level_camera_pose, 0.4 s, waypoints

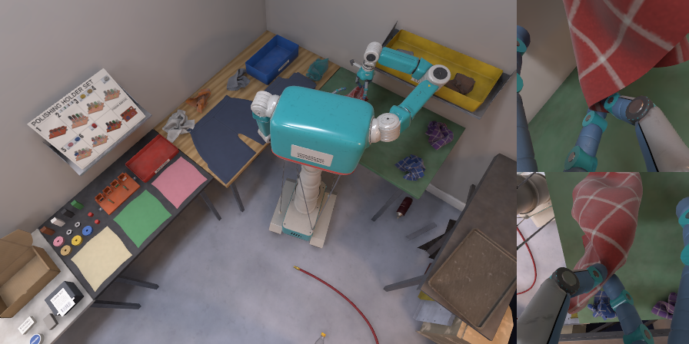R 449 1162 1070, 1 100 0, 100 -1 0, 0, tips 0 -4 123, 75 0 122, 0 8 124, -75 0 122. L 380 1353 1148, 94 27 20, 27 -22 -94, 0, tips 0 6 125, 75 0 122, 0 -4 127, -81 0 120. Base. Camera 2350, -7 89 45, 100 8 0
R612791518501600500600499500000t500500500i500500500m500500500r500500500 L595838537594527520527478406000t500500500i500500500m500500500r500500500 B500500500

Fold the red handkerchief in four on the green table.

R618794513501600499599499514000t500513491m500479486 L593831538584551520534479408000t500484490m500525486r496500497
